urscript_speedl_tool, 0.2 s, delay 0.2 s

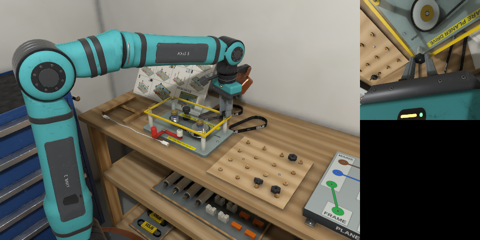R 142 510 902, 0 100 0, -47 0 88, 25. Camera 612, -2 51 86, 100 5 0

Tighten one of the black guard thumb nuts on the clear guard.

speedl(in_tool([-0.001, 0.002, 0.000, 0.00, 0.00, 2.03]), a=5)
rq_move(255)
